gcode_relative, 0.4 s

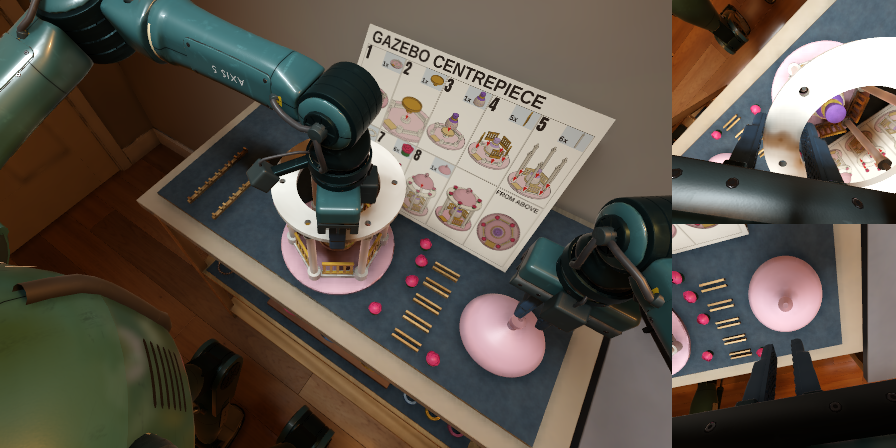R 441 -335 179, 1 0 -100, 1 -100 0, 17. L 389 -61 208, 0 0 -100, 82 57 0, 39. Base. Camera 168 -213 647, 43 30 -85, 57 -82 0

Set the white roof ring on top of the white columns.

T2 G91 G1 X0.5 Y2.0 Z-8.6 A0.5 B-0.2 C0.0 S30.1
